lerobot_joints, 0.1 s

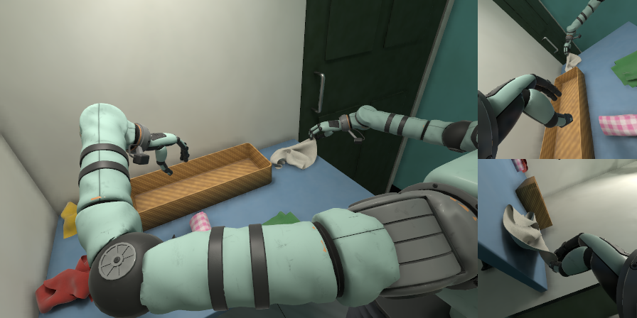R joints 54 40 -35 63 126 -43 -77, 686 -156 841, 53 33 -78, 23 83 50, 0, tips 13 38 102, 17 50 104, 4 47 104. L joints 45 85 -16 80 151 -93 -27, 520 415 1021, 8 -15 -99, -49 85 -17, 39, tips 13 -13 104, 18 -65 105, 3 -66 105. Torso joints 198. Base. Camera -24 461 1370, 77 -30 -56, -41 -91 -8
{"right_j1.pos": 54.5, "right_j2.pos": 40.0, "right_j3.pos": -34.7, "right_j4.pos": 63.1, "right_j5.pos": 125.5, "right_j6.pos": -42.5, "right_j7.pos": -77.5, "right_grip.pos": 0, "right_thumb_x.pos": 13.3, "right_thumb_y.pos": 38.0, "right_thumb_z.pos": 102.5, "right_index_x.pos": 17.3, "right_index_y.pos": 49.9, "right_index_z.pos": 104.0, "right_middle_x.pos": 3.7, "right_middle_y.pos": 46.7, "right_middle_z.pos": 104.4, "left_j1.pos": 44.9, "left_j2.pos": 84.6, "left_j3.pos": -16.4, "left_j4.pos": 79.7, "left_j5.pos": 150.7, "left_j6.pos": -92.5, "left_j7.pos": -27.0, "left_grip.pos": 49, "left_thumb_x.pos": 12.7, "left_thumb_y.pos": -13.3, "left_thumb_z.pos": 104.2, "left_index_x.pos": 17.5, "left_index_y.pos": -65.1, "left_index_z.pos": 105.1, "left_middle_x.pos": 3.4, "left_middle_y.pos": -65.5, "left_middle_z.pos": 105.0, "t1.pos": 197.9, "forward.pos": 0.0, "left.pos": 0.0, "turn_left.pos": 0.0}

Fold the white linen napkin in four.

{"right_j1.pos": 54.5, "right_j2.pos": 40.0, "right_j3.pos": -34.7, "right_j4.pos": 63.2, "right_j5.pos": 125.5, "right_j6.pos": -42.6, "right_j7.pos": -77.2, "right_grip.pos": 0, "right_thumb_x.pos": 13.3, "right_thumb_y.pos": 41.0, "right_thumb_z.pos": 101.4, "right_index_x.pos": 17.2, "right_index_y.pos": 48.4, "right_index_z.pos": 103.6, "right_middle_x.pos": 3.8, "right_middle_y.pos": 45.2, "right_middle_z.pos": 103.7, "left_j1.pos": 44.9, "left_j2.pos": 84.6, "left_j3.pos": -16.4, "left_j4.pos": 79.7, "left_j5.pos": 150.7, "left_j6.pos": -92.5, "left_j7.pos": -27.0, "left_grip.pos": 49, "left_thumb_x.pos": 12.8, "left_thumb_y.pos": -13.8, "left_thumb_z.pos": 104.1, "left_index_x.pos": 17.5, "left_index_y.pos": -64.9, "left_index_z.pos": 105.1, "left_middle_x.pos": 3.4, "left_middle_y.pos": -64.8, "left_middle_z.pos": 104.9, "t1.pos": 197.9, "forward.pos": 0.0, "left.pos": -0.1, "turn_left.pos": 0.0}
